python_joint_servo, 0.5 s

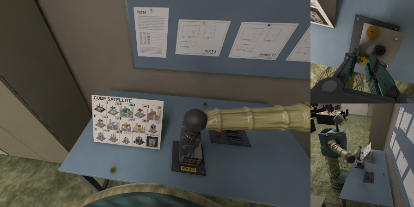R joints 95 35 74 135 84 78 93, 473 -25 138, 0 0 -100, 11 -99 0, 27. Torso joints 715. Base. Camera 130 24 748, 70 22 -68, 30 -95 0
arm.servo_j([1.659, 0.615, 1.300, 2.350, 1.468, 1.364, 1.628])
arm.gripper.move(0.027)
torso.move(0.715)
base.move(0.000, 0.000, 0.000)

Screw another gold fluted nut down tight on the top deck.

arm.servo_j([1.695, 0.605, 1.269, 2.350, 1.480, 1.336, 0.601])
torso.move(0.713)
